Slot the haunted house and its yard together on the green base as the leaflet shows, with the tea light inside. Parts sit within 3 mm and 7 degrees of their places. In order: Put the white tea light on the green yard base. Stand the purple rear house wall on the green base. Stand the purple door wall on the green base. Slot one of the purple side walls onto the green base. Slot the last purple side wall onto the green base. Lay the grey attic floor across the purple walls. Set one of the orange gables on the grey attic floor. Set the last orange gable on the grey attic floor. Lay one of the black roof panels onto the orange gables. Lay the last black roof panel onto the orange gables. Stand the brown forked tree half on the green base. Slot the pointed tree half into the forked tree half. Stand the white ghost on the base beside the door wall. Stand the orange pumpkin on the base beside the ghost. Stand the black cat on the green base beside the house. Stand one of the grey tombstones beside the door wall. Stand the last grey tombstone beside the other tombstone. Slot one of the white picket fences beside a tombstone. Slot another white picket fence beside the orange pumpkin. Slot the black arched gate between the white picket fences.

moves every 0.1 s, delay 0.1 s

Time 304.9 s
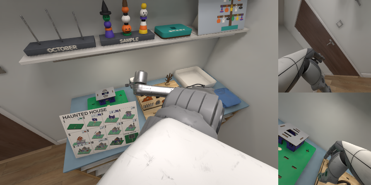C547 R486651397495600500468499595032t513517634i517584636m507547580r489544571e581606342 L352632217461589525575546453104t509510633i525388635m506387635r489387631e431614115 E442547

Re480536476
R500499499
hold
hold
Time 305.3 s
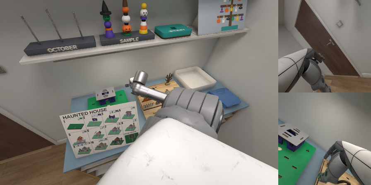C547 R487651397495600500468498595032t513517634i517584636m507547580r489544571e574620332 L352632217461589525575546453104t509510633i525388635m506387635r489387631e431614115 E442547

R514499505i500498500
R527498510501500501500t501504500i500495500
R539497513t501507500i499492500
R545497515500500502500t502510501i500490500
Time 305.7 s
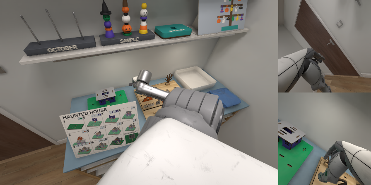C547 R494651400495600501468498595029t513519634i517581636m507547580r489544571e578618331 L352632217461589525575546453104t509510633i525388635m506387635r489387631e431614115 E442547

R549497517t502510501i500489500
R549497518500500502500t502510500i500494500
R549497517501501502500t501504500i500494500
R550497517501501502500i500498500
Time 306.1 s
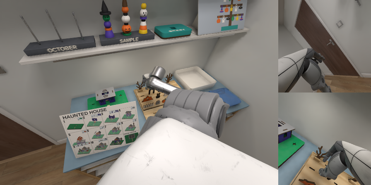C547 R514650408492600500468497595011t515531634i516571636m507547580r489544571e591610325 L352632217461589525575546453104t509510633i525388635m506387635r489387631e430614115 E442547

R550498515501500502500t500504498i501493498
R551499514500500502500t500502500i500499500
R551502513500500502500
R551503512501500503500
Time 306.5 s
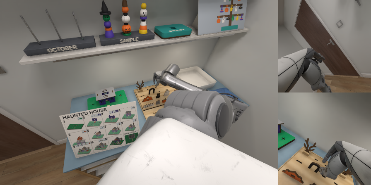C547 R535650414489599500468496595007t516534634i517567635m507547580r489544571e601602320 L352632217461589525575546453104t509510633i525388635m506387635r489387631e430614115 E442547

R551505511501500503500
R551506509500501502500
R551508508500501502500
R551509507501500502500
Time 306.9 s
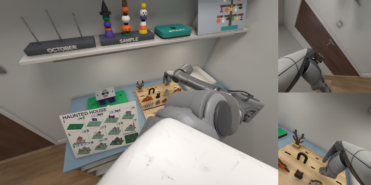C547 R557652419485599501469495595008t516534635i517568636m507547580r489544571e608593316 L352632217461589525575546453104t509510633i525388635m506387635r489387631e430614115 E442547

R551509507501500502500
R550509507
R547510507500501501500
R542510506
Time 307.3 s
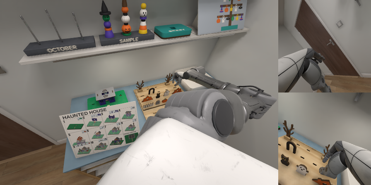C547 R578657423482598501469493595008t516534635i517568636m507547580r489544571e611586316 L352632217461589525575546453104t509510633i525388635m506387635r489387631e430614115 E442547

R530512504500500500500
R518513502
R508510500
R502506499
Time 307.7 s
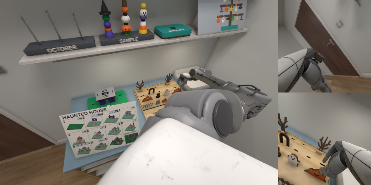C547 R589663424481598501469493595008t516534635i517568636m507547580r489544571e610586318 L352632217461589525575546453104t509510633i525388635m506387635r489387631e430614115 E442547

hold
R500500499
hold
hold
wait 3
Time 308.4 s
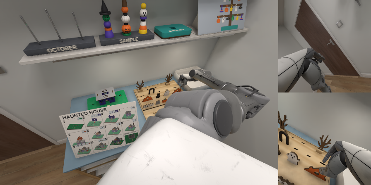C547 R590664424482598501469493595008t516534635i517568636m507547580r489544571e609588318 L352632217461589525575546453104t509510633i525388635m506387635r489387631e430614115 E442547

R499499499
hold
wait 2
R499509498
R499520497
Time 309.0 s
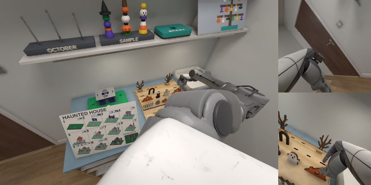C547 R589664424482598501469493595008t516534635i517568636m507547580r489544571e609588318 L352632217461589525575546453104t509510633i525388635m506387635r489387631e430614115 E442547

R499523498
R500520499
R500511499
hold
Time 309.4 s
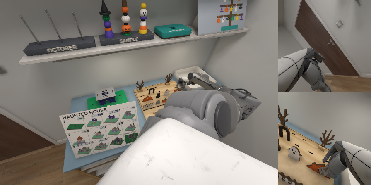C547 R589673424481598501469493595008t516534635i517568636m507547580r489544571e606593319 L352632217461589525575546453104t509510633i525388635m506387635r489387631e430614115 E442547

hold
R500499499t500502500i500497500
R500500499t501505500i501494500
Rt501506500i501493500
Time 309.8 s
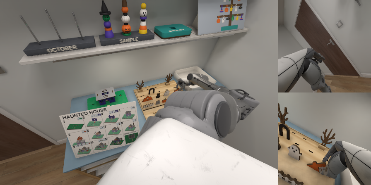C547 R589674424482598501469493595007t516534635i517567636m507547580r489544571e606594319 L352632217461589525575546453104t509510633i525388635m506387635r489387631e430614115 E442547

Rt501505500i501493500
Rt501505500i500493500
Rt501505500i500494499
Rt501506498i501492497
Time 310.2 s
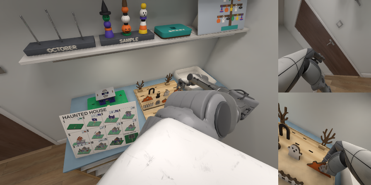C547 R589674424482598501469493595000t517540635i518560636m507547580r489544571e605594319 L352632217461589525575546453104t509510633i525388635m506387635r489387631e430614115 E442547

Rt502518493i504481492m500500498r500500498
Rt503529486i506471485m500500496r500500497
R500497499t504532485i505469483r500500497
R500488499t504531485i503468482m500500497r500500497
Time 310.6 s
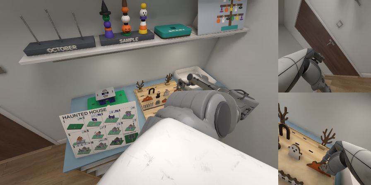C547 R589674424482598501469493595000t517542634i522558636m507547578r489544569e605594319 L352632217461589525575546453104t509510633i525388635m506387635r489387631e430614115 E442547

R499476499t504531485m500500497r500500497
R496463498501500501500t504532485i506469484m500500497r500500497
R490453497t504532485m500500497r500501497
R479452496501500501500t504532485m500500497r500501497
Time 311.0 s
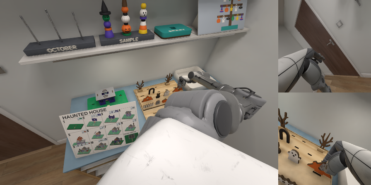C547 R588665424481598502469492595000t517542634i518557636m507547574r489544566e609589317 L352632217461589524575546453104t509510633i525388635m506387635r489387631e430614115 E442547

R468456495502499501500t504532485i506469483m500500497r500501497
R457465493503499501500t504532485m500500497r500501497
R450473493503500502500t504532485m500501497
R447481492502500502500t504532484r500501499
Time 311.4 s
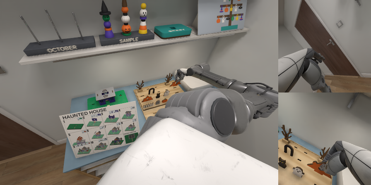C547 R576647423481598504469490594000t517542634i518557636m507547570r489545562e614581314 L352632217461589525575546453104t509510633i525388635m506387635r489387631e430614115 E442547

R445486492503500502500t504532484m500501499r500501499
R444488493503499502500t504532484
R445488493503499502500t504531485
R445488492504500502500t504531485
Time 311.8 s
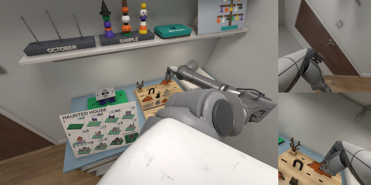C547 R553640420479597508469485594000t517542634i518557636m507548568r489546560e611589313 L352632217461589524575546453104t509510633i525388635m506387635r489387631e430614115 E442547

R445488492504500502500t504532485
R445488492504499502500t504532485
R445488492504499502500t504532485
R445488492504500502500t504532485
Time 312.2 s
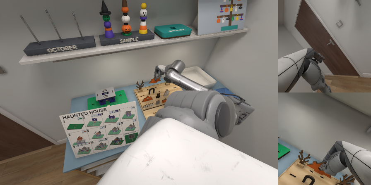C547 R529636417477596514469479593000t517542634i518557636m507548568r489546560e602602317 L352632217461589524575546453104t509510633i525388635m506387635r489387631e430614115 E442547

R445488492503500502500t504532485
R445488492503499501500t504532485
R446488492504499501500t504532485
R446487492504499502500t504532485
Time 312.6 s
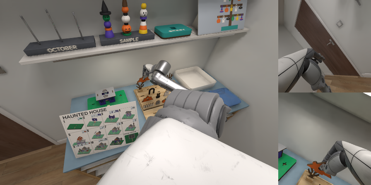C547 R505631414475595519469474592000t517542634i518557636m507548568r489546560e590612324 L352632217461589524575546453104t509510633i525388635m506387635r489387631e430614115 E442547

R446488492504500502500t504532485
R446488492504500502500t504532485
R447488492504500501500t504532485e458512520
R455489493503499501500t504532485e463508518
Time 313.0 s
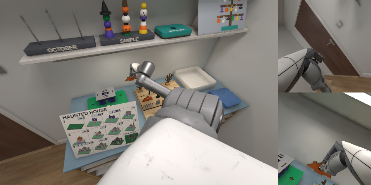C547 R482626412473593524470468590000t517542634i518557636m507548568r489546560e572621332 L352632217461589524575546453104t509510633i525388635m506387635r489387631e430614115 E442547

R464491494502499501500t504532485e469507513
R480495496t504532485e481504507
Rt504532485e494501503
R501499499500500501500t504532485
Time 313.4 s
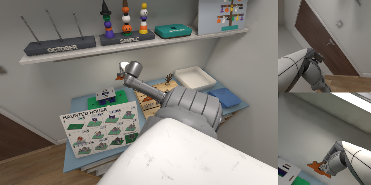C547 R466623410472592527470465588000t517542634i518557636m507548568r489546560e560624338 L353632217461589525575546453104t509510633i525388635m506387635r489387631e431614115 E442547

Rt504532485
Rt504532485e502497502
Rt504532485e515481513
Rt504532485e527463524
